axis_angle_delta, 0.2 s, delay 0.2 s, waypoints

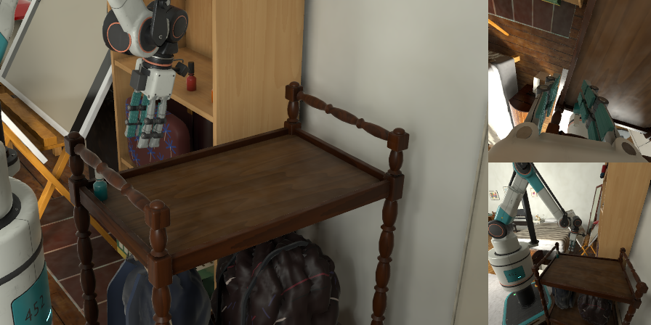R 172 497 798, -21 -7 -97, 72 -68 -11, 45. Camera 637 -890 1420, -15 89 -43, 98 18 1

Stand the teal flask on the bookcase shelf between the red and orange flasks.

position: -0.3 -4.6 -0.2; rotation: -0.94 0.31 -0.11 9.0
